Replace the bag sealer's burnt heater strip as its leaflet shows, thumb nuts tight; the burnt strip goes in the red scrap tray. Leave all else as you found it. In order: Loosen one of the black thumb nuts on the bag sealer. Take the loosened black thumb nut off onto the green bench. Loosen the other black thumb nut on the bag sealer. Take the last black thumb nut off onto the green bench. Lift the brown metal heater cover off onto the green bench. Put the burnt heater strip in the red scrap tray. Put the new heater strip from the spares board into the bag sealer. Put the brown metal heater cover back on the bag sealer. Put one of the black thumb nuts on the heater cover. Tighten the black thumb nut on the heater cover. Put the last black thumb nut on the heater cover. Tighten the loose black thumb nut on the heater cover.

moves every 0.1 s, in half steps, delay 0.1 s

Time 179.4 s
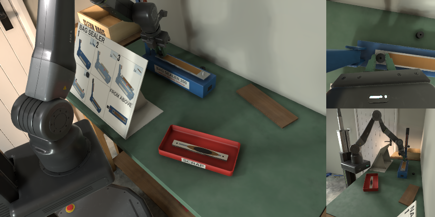C545 R486663499518594529585500448027e436539434

R500498498500478500500
R500498498500448500500
R499498496500428500500
R497498497500420500500
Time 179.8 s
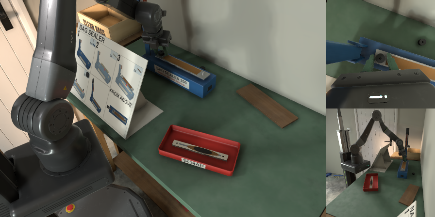C545 R486663499510594532596500471036e437539433

R496496499500432500500
R498496498500462502500
R498498498500486502481
R498498498500496500500
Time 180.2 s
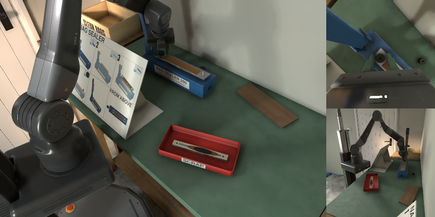C545 R486662499496594534600500510036e442540432

R498498498500516500500
R500498498500550500500
R502500498500570498500
R500498498502552498500
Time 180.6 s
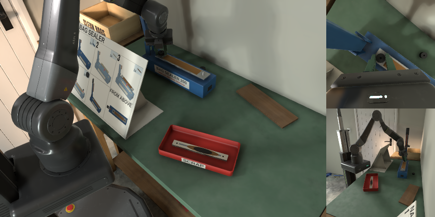C545 R485662499504594533599500488027e440539432

R501498496502526500500
hold
R500498498500506500500
hold
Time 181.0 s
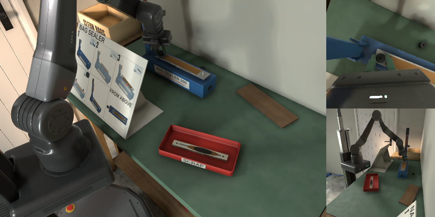C545 R486663499510594533596500471026e438539433

hold
R501498496500500500500
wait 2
R500498498500514500500
R500498498500528500500
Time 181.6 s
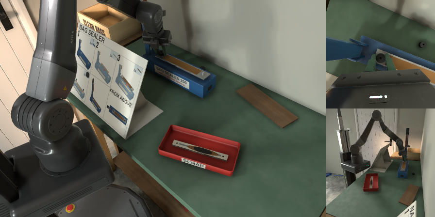C545 R486663499511594532595500469026e438539433

R501498496500536500500
R501498496500534500500
R500498498502524500500
hold
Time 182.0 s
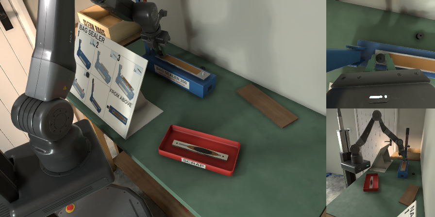C545 R486663499518594529586500449026e436539434

hold
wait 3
R501498496500504500514
hold
hold
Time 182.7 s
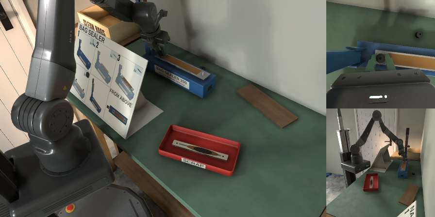C545 R486663499518594529585500447026e435539434

hold
hold
R498498498
hold
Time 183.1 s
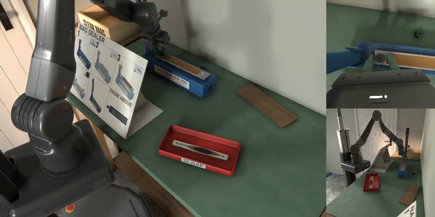C545 R486662499518594529584500446040e435539434

hold
hold
R498480498500496500500
R503462497498490500500
R522460494494474499500
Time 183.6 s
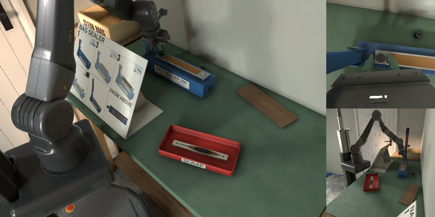C545 R486660499518594529585500448040e435538433

R541470490488456497504
R555490489486446497500
R562508489486442497500
R566516490486442497500
